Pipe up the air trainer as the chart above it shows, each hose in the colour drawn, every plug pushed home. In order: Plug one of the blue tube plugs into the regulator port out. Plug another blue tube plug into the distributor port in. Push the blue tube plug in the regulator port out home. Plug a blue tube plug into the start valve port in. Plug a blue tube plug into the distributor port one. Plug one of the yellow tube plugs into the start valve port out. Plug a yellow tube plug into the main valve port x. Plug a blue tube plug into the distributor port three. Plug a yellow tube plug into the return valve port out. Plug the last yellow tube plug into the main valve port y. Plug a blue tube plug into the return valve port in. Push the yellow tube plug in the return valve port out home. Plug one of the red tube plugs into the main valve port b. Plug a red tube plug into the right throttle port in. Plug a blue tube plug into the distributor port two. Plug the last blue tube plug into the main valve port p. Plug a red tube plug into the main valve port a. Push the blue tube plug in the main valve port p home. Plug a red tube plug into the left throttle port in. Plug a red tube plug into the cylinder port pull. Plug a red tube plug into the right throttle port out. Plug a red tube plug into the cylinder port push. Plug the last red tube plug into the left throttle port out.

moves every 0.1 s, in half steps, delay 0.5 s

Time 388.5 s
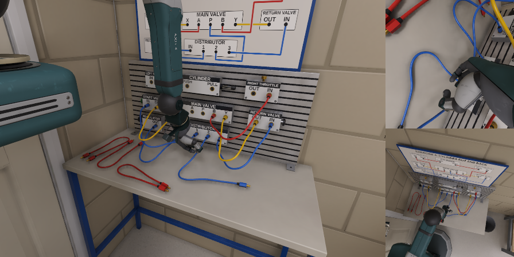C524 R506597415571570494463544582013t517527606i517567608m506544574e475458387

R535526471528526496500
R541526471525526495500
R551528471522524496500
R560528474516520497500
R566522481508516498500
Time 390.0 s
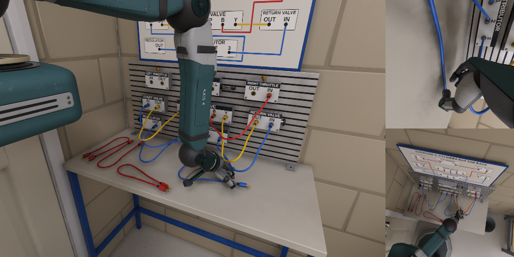C524 R538614397571568485516505599013t517527606i517567608m506544574e494485373

R518506496500502500500
R518506496500504500500
R516506497
R516506499
R516506497500502500500m501500500
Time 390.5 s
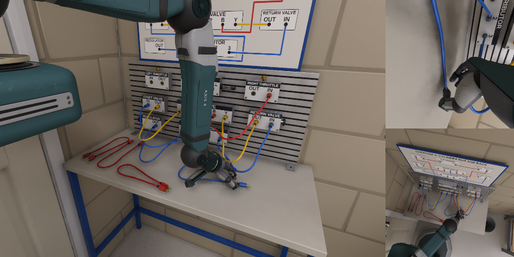C524 R540614397571568484517505598013t517527606i517567608m506544574e495486372

hold
R504500499
hold
Rt500505500i500495500m499500500
hold
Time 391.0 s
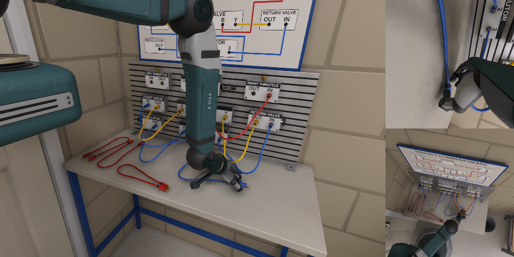C524 R544616396571568483519505598013t517527606i517567608m506544574e496488371

hold
Ri500495500
Rt500501500
Rt500497500i500495500
Rt500496500i500497500
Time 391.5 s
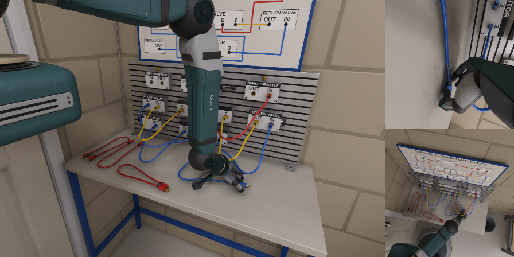C524 R546616395571568482519505598010t517529606i518565608m506544574e496488370

Rt501507497i501493497m500500498
Rt502516493i503487492m500500497
Rt502519491i503485490m500500497
Rt502517491i503486491m500500497
Rt502519490i503484490m500500497
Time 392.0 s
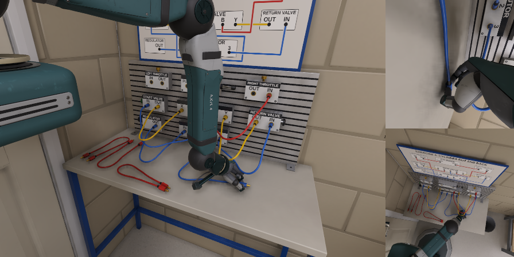C524 R546616395571568482519505598005t517531606i518559608m506543574e496488370

Rt502521488i503482488m500500497
Rt503522487i504481487m500500497
Rm500500497
R495498503t502522486i504480487m500500497
R481488506500498500500m500500497
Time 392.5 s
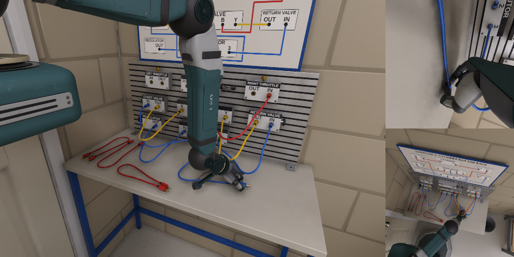C524 R545616395571568482519505598003t518533607i519558608m506544571e496488370

R457480509500492500500
R429478514498488500500t501521487i504482488m500501498
R412478518494482499500t501518489i503485490m500501498
R408478520489476498500t501520488i504483489
R418470518483472495500t501522486i504481487
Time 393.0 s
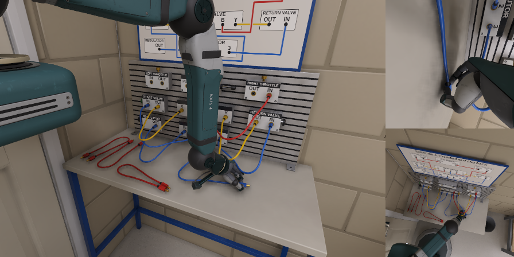C524 R545615395571568482519505598002t519533607i518557608m506544566e496488370

R432464516479470496500t501523485i504480486
R444460515476470494500
R450460516475470495500
R454460513475470495500
R454460513476468493500
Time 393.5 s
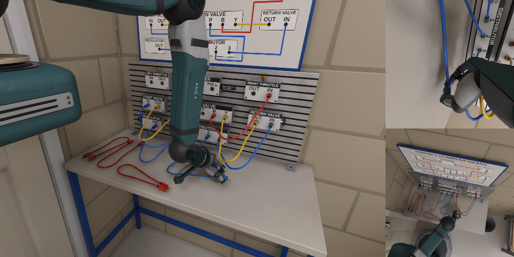C524 R525609400574567490504511599002t519533608i519557608m506545563e489479379

R456460517478468492500t501519488i504483489m500501499
R461462520478468494500t500515491i502487492m500501498
R469464527478468494500t500513493i502489494m500501499
R476466531478468494500t500512493i502490494
R484466540478468494500i500490494m500500501
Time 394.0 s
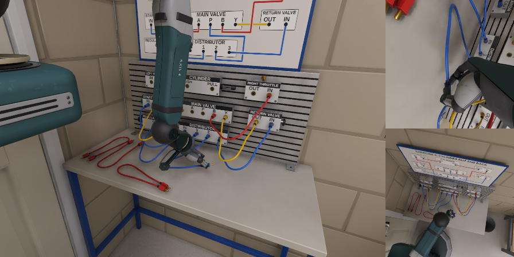C524 R511598404579561497478532592002t519533608i519557608m506545563e481465385

R490466551478468494500
R497468558478468494500t501512493i500489493
R502468563478468494500t501515492i501487492
R505468566478468494500t501517490i502485490
R505468568480466494500t502519488i504484489
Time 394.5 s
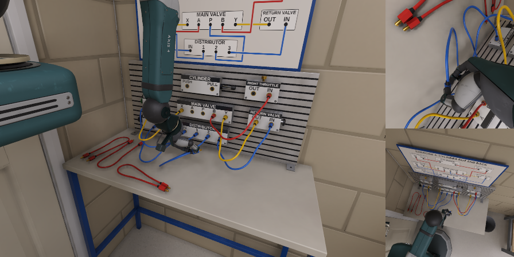C524 R503590410582556508459550576003t518533608i519557608m506546561e474455387

R505468568480466494500t502521487i503482488
R506468570480466494500t503523485i504480486
R510472569483472495500
R515482566489482498500
R520492561i504481486
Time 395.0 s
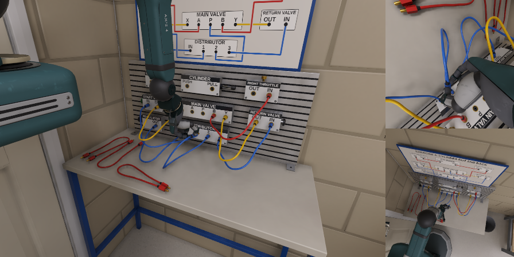C524 R503580427581554522442567547003t518533607i519557608m506546562e466444387

R524498556
R516498542500500500500
R506500519t501519488i503484489
Rt500515491i502487492m500500499
R500500500t500511493i501490494
